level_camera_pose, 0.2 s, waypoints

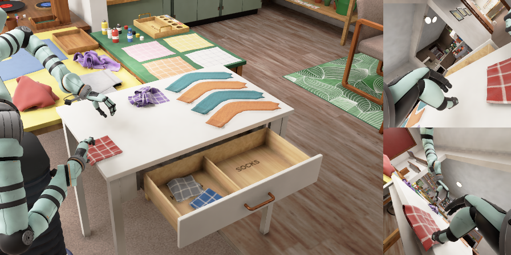R -370 950 1266, 16 67 73, 14 -75 65, 52, tips 13 7 105, 18 71 106, 3 71 105. L -330 911 1479, 44 89 -12, -87 45 21, 23, tips 13 -22 104, 17 -57 106, 3 -57 105. Base. Camera 1853, 1 55 84, 100 -2 0
R407737566516567573514425565052t500500500i500500500m500500500 L417728620544589488413545521023t500500500i500500500m500500500 B500500500

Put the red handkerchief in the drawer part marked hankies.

R407741564516565574514424563052 L415725627544590492411544512023
